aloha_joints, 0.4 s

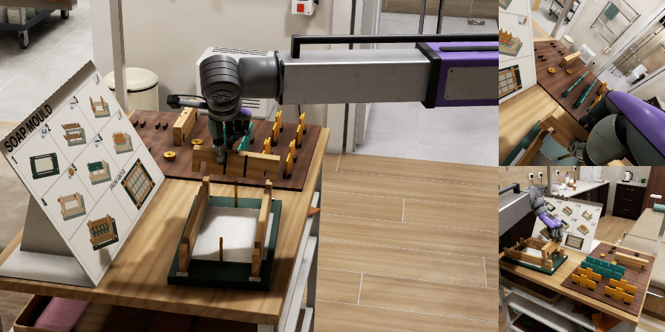R joints -1 91 241 -37 -100 100, 760 -93 136, -2 0 -100, -21 -98 1, 16, tips 15 34 123, 22 64 123, 3 65 124, -9 31 78, -18 32 70. Torso joints 699. Base. Camera 880 1364 851, -11 -89 -45, -99 11 1
[-0.026, 1.596, 0.241, -0.638, -1.748, 1.740, 0.17, 0.015, 0.034, 0.123, 0.022, 0.064, 0.123, 0.003, 0.065, 0.124, -0.009, 0.031, 0.078, -0.018, 0.032, 0.070, 0.699, 0.000, 0.000, 0.000]

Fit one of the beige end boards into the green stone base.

[-0.016, 1.586, 0.257, -0.604, -1.798, 1.697, 0.01, 0.016, 0.045, 0.120, 0.022, 0.057, 0.121, 0.004, 0.060, 0.122, -0.009, 0.031, 0.078, -0.018, 0.032, 0.070, 0.699, 0.000, 0.000, 0.000]
